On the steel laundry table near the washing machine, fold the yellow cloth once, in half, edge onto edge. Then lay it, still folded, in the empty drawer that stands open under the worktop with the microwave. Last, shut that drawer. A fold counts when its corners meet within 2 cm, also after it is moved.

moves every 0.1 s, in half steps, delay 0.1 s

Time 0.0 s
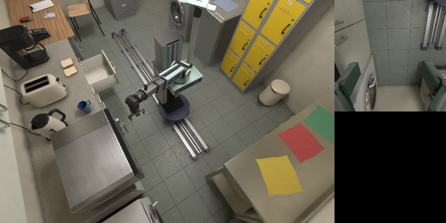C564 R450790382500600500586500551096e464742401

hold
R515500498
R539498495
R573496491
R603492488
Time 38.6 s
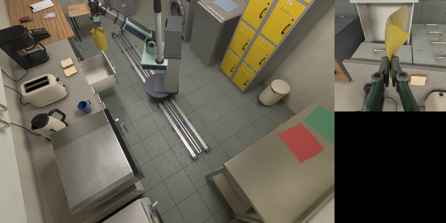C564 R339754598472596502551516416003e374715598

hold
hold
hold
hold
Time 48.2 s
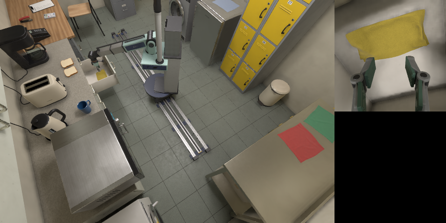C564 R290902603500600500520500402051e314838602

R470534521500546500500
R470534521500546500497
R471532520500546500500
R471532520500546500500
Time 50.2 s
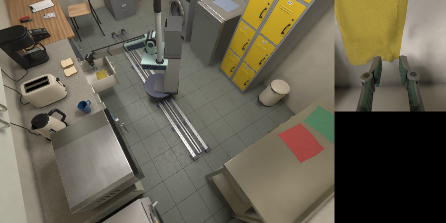C564 R267928619500600500412500452029e290862617

hold
hold
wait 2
R496520510
R490540520
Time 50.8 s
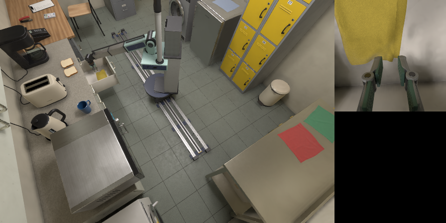C564 R266928619500600501412500452026e290862617

R484558529
R483560531
R487552526
R492542517
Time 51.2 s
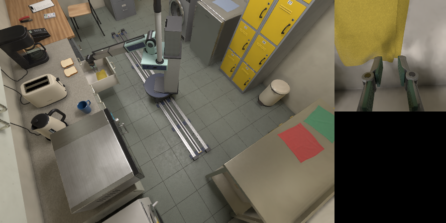C564 R264936623500600500412500452026e287869620

R495532509
R499528504
hold
R501510501
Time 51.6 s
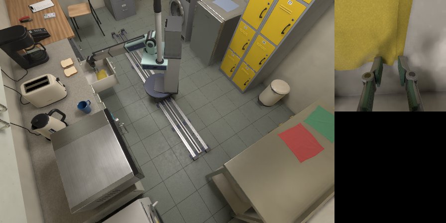C564 R263942625500600500412500452026e286875622

hold
R500506500
hold
hold
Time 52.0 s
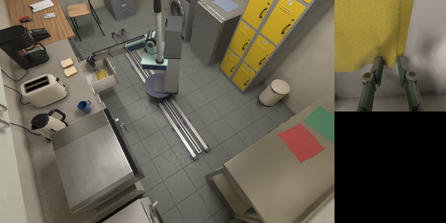C564 R263943625500600501412500452026e286875622

R501504501500500500494
R503502503500500500490
R504502504500500500490
R506504503499500501492
R507504504
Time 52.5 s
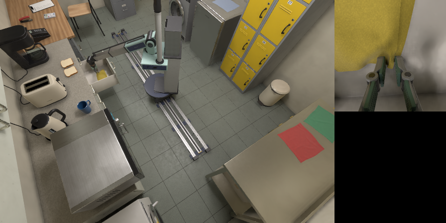C564 R264943626500600501412500452016e286875623

R507504504500500500495
R507504504
R507504504
hold
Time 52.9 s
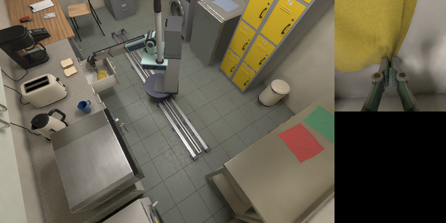C564 R265943626500600500412500452003e287875623

hold
hold
hold
R499504499500500500510
R494502497500500500518
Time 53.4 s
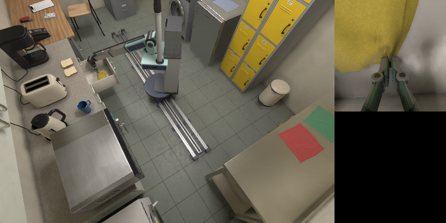C564 R265943626500600500412500452003e288875624

R491502495
R493502496500500500512
R493502496
R494502497
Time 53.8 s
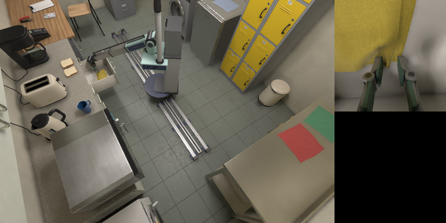C564 R264943626500600500412500452028e286875623

hold
R497502497
hold
hold
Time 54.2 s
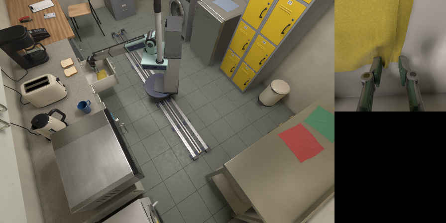C564 R263943625500600500412500452028e286875623

hold
R500500500
R500496500
hold
R500496500500500500491
R504498501
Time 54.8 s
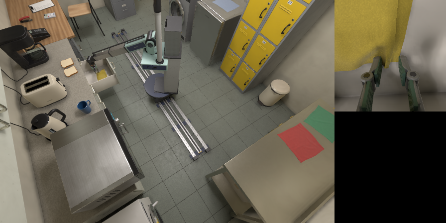C564 R263942625500600500412500452028e286875623

R506500503500500500481
R509500505
R509502505500500500489
R510502507
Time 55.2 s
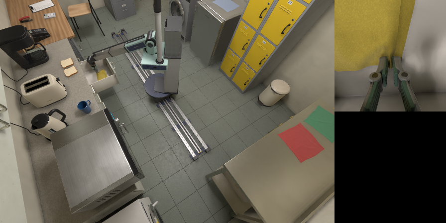C564 R264942626500600500412500452005e287875623

R510502507
R507502504
hold
hold
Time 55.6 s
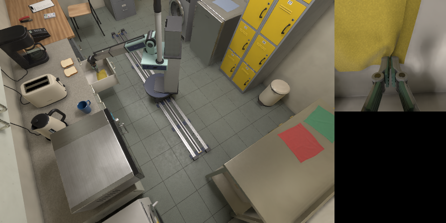C564 R266942627500600500412500452002e288875624

hold
R497486497
R494474495
R487472488
R482482484
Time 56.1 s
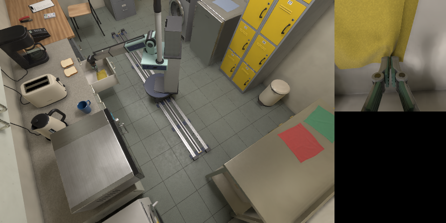C564 R265940626500600500412500452002e288873623

R482492487
hold
hold
hold
